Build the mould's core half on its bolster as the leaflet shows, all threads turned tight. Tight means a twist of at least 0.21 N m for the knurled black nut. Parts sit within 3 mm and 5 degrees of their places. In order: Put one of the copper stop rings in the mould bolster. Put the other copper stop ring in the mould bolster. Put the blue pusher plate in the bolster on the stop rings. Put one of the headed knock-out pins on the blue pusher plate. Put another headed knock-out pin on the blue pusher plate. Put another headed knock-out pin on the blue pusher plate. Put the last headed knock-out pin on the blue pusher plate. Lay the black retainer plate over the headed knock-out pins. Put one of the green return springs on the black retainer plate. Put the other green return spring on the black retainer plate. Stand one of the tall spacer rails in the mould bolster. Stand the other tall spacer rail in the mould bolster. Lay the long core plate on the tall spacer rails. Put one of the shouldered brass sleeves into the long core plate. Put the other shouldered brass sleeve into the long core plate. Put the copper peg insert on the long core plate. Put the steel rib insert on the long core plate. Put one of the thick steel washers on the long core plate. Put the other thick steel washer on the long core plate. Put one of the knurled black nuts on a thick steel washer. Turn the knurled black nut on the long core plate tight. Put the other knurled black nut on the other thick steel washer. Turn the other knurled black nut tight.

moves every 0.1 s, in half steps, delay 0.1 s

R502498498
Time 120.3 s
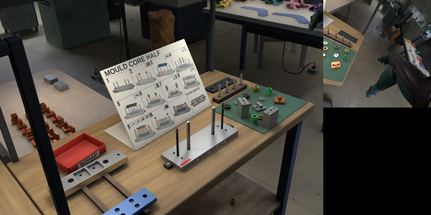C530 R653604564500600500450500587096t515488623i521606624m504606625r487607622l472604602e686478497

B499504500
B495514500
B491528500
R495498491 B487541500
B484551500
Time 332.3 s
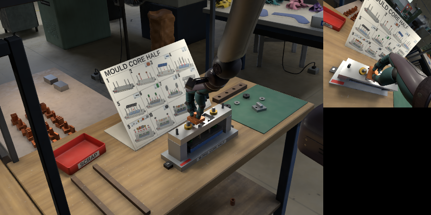C530 R521638477499600501448498585008t515535624i524558626m506557625r490542556l478542551e554505427

R504502501500496490500
R504504501498494486500
R502504500498494486500
R502506500
R504506501
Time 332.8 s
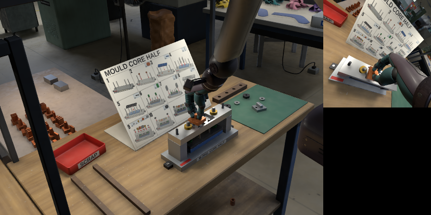C530 R521640477507600500445504584007t514535625i524557626m506557625r490543556l478542551e551506424

R504506501
R502506500
hold
R500502500
R498498500
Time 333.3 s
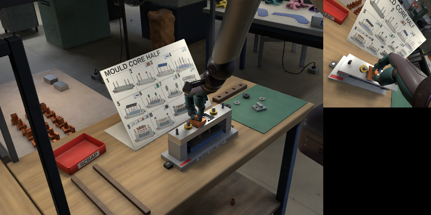C530 R521641478508600500445504583007t514535625i524557626m506557625r490543556l478542551e550508425

R496498499
R494498499
R496498499502500502500
R502500498501500506500
R506502499502500512500
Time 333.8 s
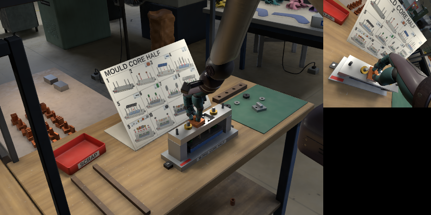C530 R520642478507600500445504583007t514535625i524557626m506557625r490543556l478542551e550508425

R510504500502500516500
R508504499502500516500
R508504499
R506506499
R504506499
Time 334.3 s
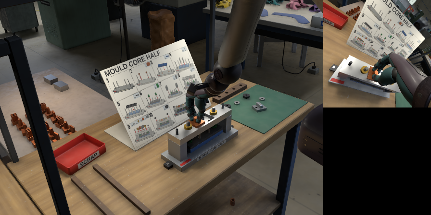C530 R521643478498600501445498583007t514535625i524557626m506557625r490543556l478542551e554509433

R504506499
R504506499
R506504499
hold
R504500499
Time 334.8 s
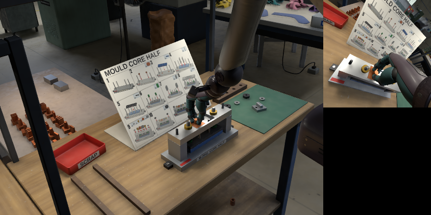C530 R521645478497600501445497583007t514535625i524557626m506557625r490543556l478542551e554510434

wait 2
Rt501506498i499497498m500498499
Rt500501500i500500501m500499500
Rt500498500i500502500m500502500
Rt500495500i500504500m500504500
Rt500491500i500511500m500509500r500499502l500499501
Rt500490500i500510499m500510500r500500504l500498505
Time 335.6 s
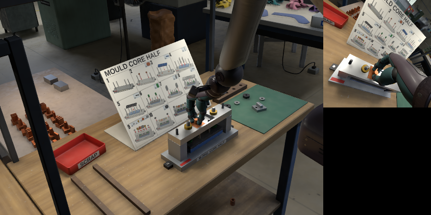C530 R521645478498600501445498583012t515533624i524560626m506561625r490543556l478542551e554510434

Rt500491500i499505500m500505500r500498506l500499504
Rr500499503l501498504
R504490499r500497504l501499504
R504472499t501498500r500498503l501499504
R507440505500496500500t501501500m501499500l500501503
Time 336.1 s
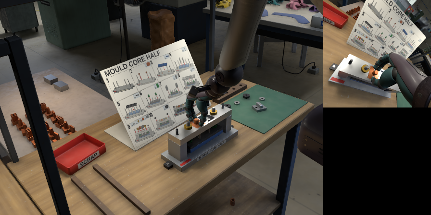C530 R521644478498600501445498583028t515524624i523567626m506567625r490540563l479539557e555508433

R518406513500492500500t500503500r500500502l500500502
R534400528500484500500l500500501
R552422542500474500500
R563452554498466500500t500501500r500501501
R568472561498464500500
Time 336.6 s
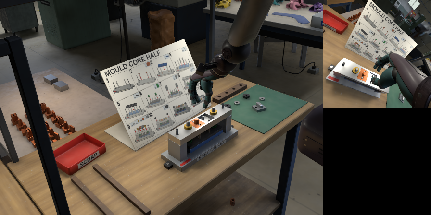C530 R527627482498600501436498577025t515527624i523567626m507566625r490540565l479539560e576496438

R568482561500464500500
R568492559500462500500
R568496559500462500500
R571498564500462500500
R575496566500462502500e715612561
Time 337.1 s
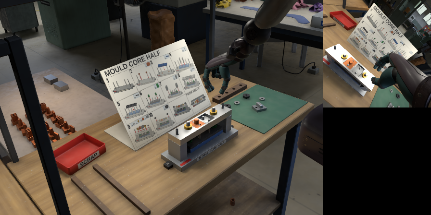C530 R541625495499600500417500555025t515527624i523567626m507566625r490540566l479539560e615504457

R578496569500460502500
R587498578500454502500
R600500588502446502500
R609510596502442500500
R613520596500440500500
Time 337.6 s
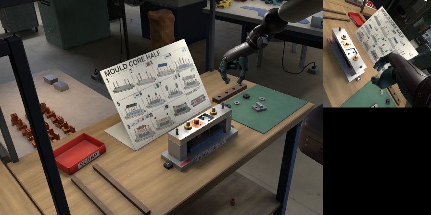C530 R561625513499600500403499523025t515527624i523567626m507566625r490540566l479539560e654537462

R607538591500440498500
R602556586500442498500
R589578576500448498500
R577598566500456500500
R557614547500466498500
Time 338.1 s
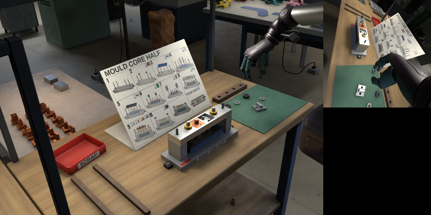C530 R584636532499600500402499481025t515527624i523567626m507566625r490540566l479539560e650562468

R538620530502478498500
R520602515502488498500
R509574505
R504538501
R500514498
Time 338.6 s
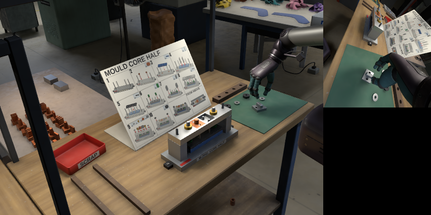C530 R590659538499600500405499468025t515527624i523567626m507566625r490540566l479539560e639576472

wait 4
R498498498
hold
hold
R496506497t500501500i500497499m500499500
R497516495t501506499i500495499m499497499r500500499l500500499
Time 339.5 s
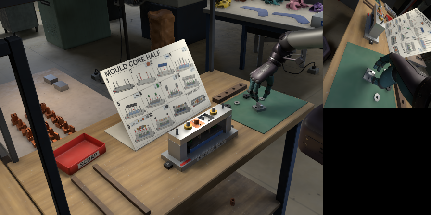C530 R590660538500600500405500468025t515527624i523567626m507566625r490540566l479539560e639576472

R497530495500498498500t500501500i500498500m500499500r499500500l501500500
R499536496t500505499i500497499m500497499r500500499l500500499
R498532498t500499500i500502500m500501500r500500501l500500501
R500524498
R500512498t500498501m500501501
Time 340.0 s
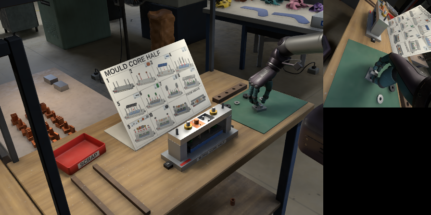C530 R590666538500600500406500467018t515531624i523563625m506564625r490540566l479539559e635581472

hold
hold
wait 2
Rt500506500i500496500m500494500
hold
Ri500496500m500494500
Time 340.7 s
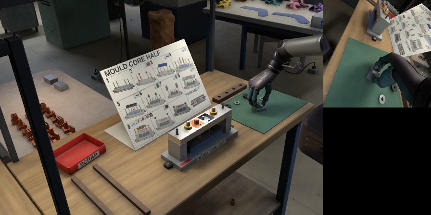C530 R590667538501600500406501467017t515531625i523563625m506562626r490540566l478539560e635581472

Rt500505500i500496500m500494500
Rt500500499i500496500m500499499
Ri500496500
Rt500503499i500499500m500497499
Rt500508499m500495499r500500499l500500499
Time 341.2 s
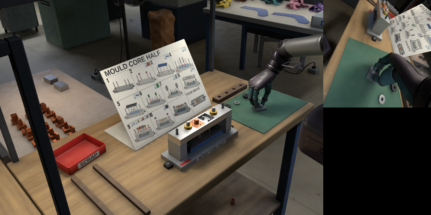C530 R590667538500600500406500467011t515533624i524559626m507559625r490540566l478539560e635581472

Rt501512497i499497498m499493498r500500497l501500497
Rt501514496i499495498m499492497
R498492498r500500497e503504496
R498478498r500500497l501501497
R497450495500502500500
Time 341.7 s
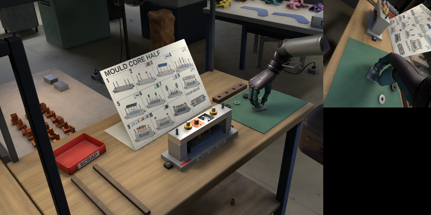C530 R590667538501600500406501467009t515535624i523559625m506558626r490540563l479539557e636581472

R495414493500504500500r500500497
R486380486500508502500r500500497l500500498
R475362476500514502500
R461360462500522500500r500501497l500500498e568404478
R447368447500530500500e563404473
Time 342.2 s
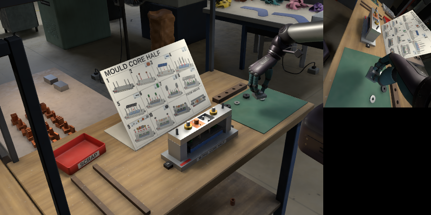C530 R587646536500600500404500473009t515535625i523559625m506558626r491540559l479540554e648564469

R431382435500538502500
R417398422500546502500r499501498l500501499
R406416413500552502500
R397434403500558502500
R392452398500560502500
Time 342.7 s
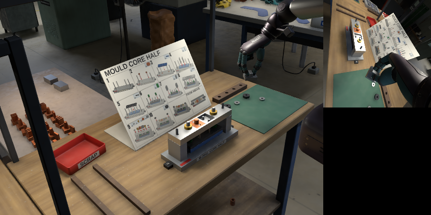C530 R570622521500600501400500505009t515535625i523559625m506558626r490542556l479541552e655539462

R388468396500562502500t500512496i499494498r500502499l500501499
R395480403500558502500
R411488418500550502500
R427492432500544502500
R436496440500538502500
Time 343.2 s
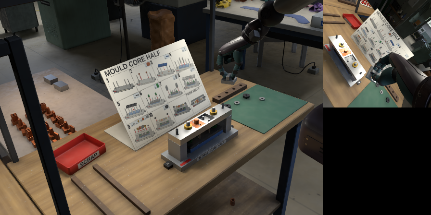C530 R547617501500600500411500546009t515535624i523559625m506558626r490543555l478542551e626505455

R440506444502534502500
R445518449502532502500
R448526454502530500500
R454542459502528500500e346502446
R463574464502522500500
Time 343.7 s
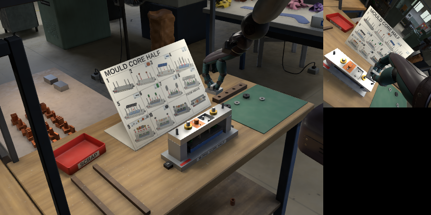C530 R534621490499600500426499567009t515535624i523559625m506558626r490543555l478542551e588494442

R476596474502516498500
R488588486500510498500
R497558495
R503528496
hold
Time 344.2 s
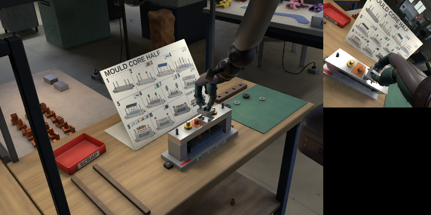C530 R529638486499600501433499574009t515535624i523559625m506558626r490543555l478542551e571504444

R502500498
hold
hold
hold
hold
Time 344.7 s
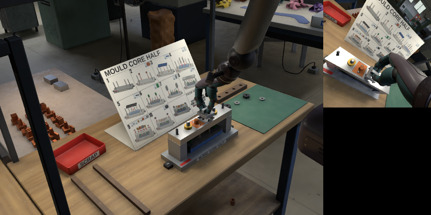C530 R529639486499600501433499574009t515535624i523559625m506558626r490543555l478542551e570504444

R504498499
R506498499
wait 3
R502500500496498501500
R502504502483494504500
R503506507477492507500
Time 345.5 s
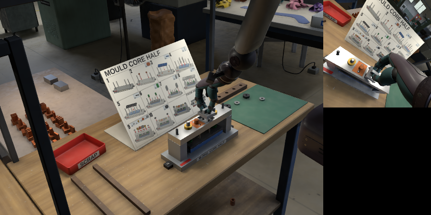C530 R530639486499600499432500574009t515535624i523559625m506558626r490543555l478542551e574505447

R505504507481494505500
R503502505
R502504498
R500506498
hold
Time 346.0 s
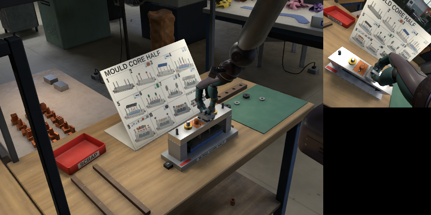C530 R530641486497599489430506571009t515535624i523559625m506558626r490543555l478542551e583508454

R502500502t499512496
R503498505
R503498507
R503498507502500500500
R502500502504500501500
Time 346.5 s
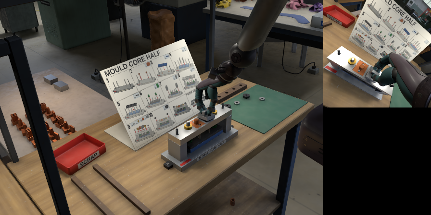C530 R530641487497599489430506571009t515535624i523559625m506558626r490543555l478542551e583508455

R502500498510500502500
R503502496514500500500
R501502494516500500500
R503504494514500500500
R503506494
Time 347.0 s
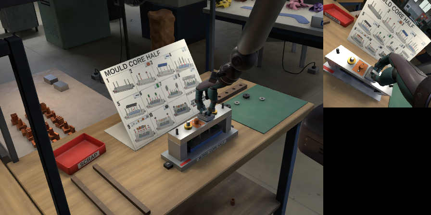C530 R530642487497600497430500571009t515535624i523559625m506558626r490543555l478542551e575508451

R503506496
R503508496
R503506496
R503506496
R503504496
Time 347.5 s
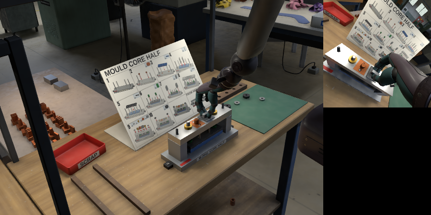C530 R530644486497600500430498571009t515535624i523559625m506558626r490543555l478542551e573509451

hold
hold
Rt500510497i500495498m500494497
Rt500504499i500498499m500497499
Rt500499500i500501500m500501500
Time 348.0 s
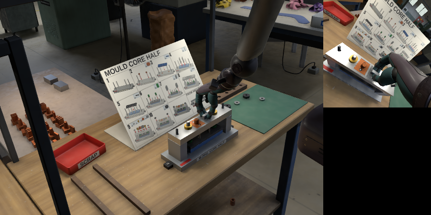C530 R530645486497600500430498571009t515535624i524559625m507558626r490543555l478542551e573510451

Rt500497500i499503500m500503500
Rt500495500i500505500m500505500
Rt500494500i500506500m500508499r500498504l500499503
Rt500496500i500503500m500505499
Rt500499500r500498507l501498506
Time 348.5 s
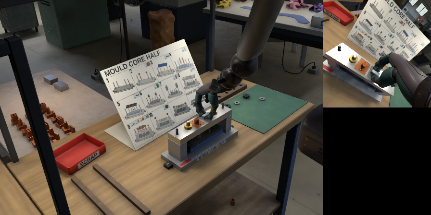C530 R530645486497600500430498571022t515528625i523565625m506565625r490542558l478541553e573510451

Rr500500504l500499504
R502492500m500499500r500500504l500500503
R502484500i501500500r500500502l500500502
R502476498r500500502
R502474498r500500502
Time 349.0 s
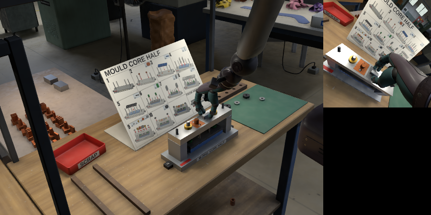C530 R530643486497600500430498571021t515529625i524565625m506565625r490541564l478540558e574508450

R502480498l501500501
Rr500499501
Rr500499501
Rl500499501
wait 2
Rt500497500i500504501m500498499
Rt500486502i498517503m499487489
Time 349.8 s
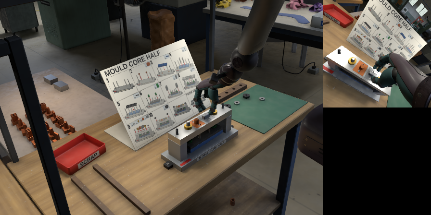C530 R530640486497600500430498571021t515529625i524565625m506565625r490540566l478539560e575506449

Rt500472501i498530502m499479471
Rt500465499i495533499m499483461
Rt500471497i494525496m501492466
Ri493513496m501498480
Rm501498491
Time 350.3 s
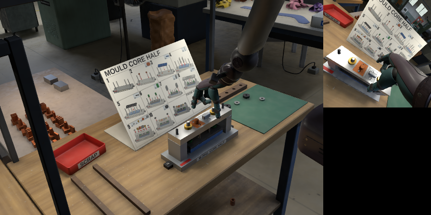C530 R530640486497600500430498571067t515492624i518603625m506544583r490540566l478539560e575506449

Rm500500494
hold
hold
hold
R504486501t500515501i500491501
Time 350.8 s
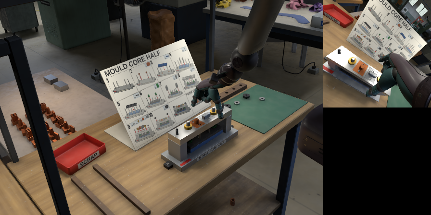C530 R530640486497600500430498571071t515488623i515604624m506544575r490540566l478539560e575506449

R507470507t500517499i500488501
R520452527500502500500t500516497i500487500
R535444550t500511491i500488491
R551454577t501512484i500487484
R560472596500502500500t501511486i501489484
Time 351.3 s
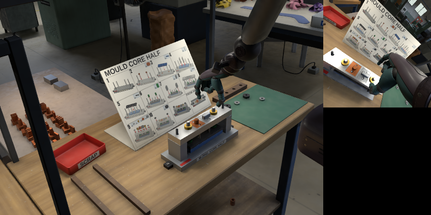C530 R534632493497600500430498572038t516511616i515583618m506544575r490540566l478539560e585501449

R567490605500502498500t501511491i501490490
R566498607500502498500t500503497i501497497
R569506606500502498500t500504499i500497499
R566510607500504500500t500500499i500498499m500500499
R567518605t500503499i501496498m500500497r500500498l501501498
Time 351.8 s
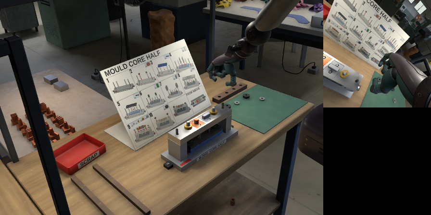C530 R549631517499600500432499573024t516520606i516574608m506544575r490540566l478539560e609509461

R565526605500502500500t500499500i500499500m500500499r500500501l501500500
R563536601502502498500t500502500i500498500m500500499r500500499l500500499
R562546597t500499501i500500501m500500501r500500501l500500501
R555560589502502498500t500502500i500497500m501500500r500500499l500500499
R552574581500504500500t500501500i500500501m500500501r500500501l500500501
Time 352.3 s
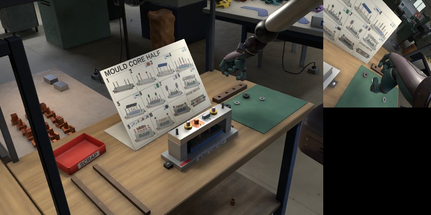C530 R563640540499600500433500574022t516521606i517572607m506544573r490540565l479539559e627530470

R542592567
R534602554i500501500
R523606536
R513598520
R507576507502500498500
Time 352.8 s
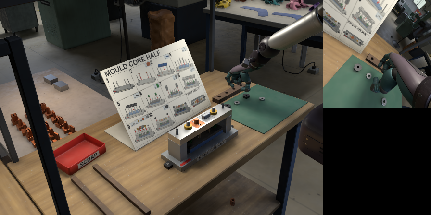C530 R571662551499600499434500575021t516522606i517572607m506544574r490540566l478539560e631556475

R502550500
R500524498
R498510498
hold
hold
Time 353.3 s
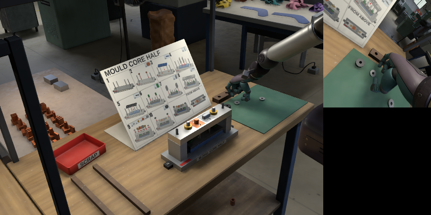C530 R571669552500600500434500575021t516522606i517572607m506544574r490540566l478539560e630562476

R500498498
hold
hold
hold
R498496498
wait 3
R501506496
R501514496
R499524496
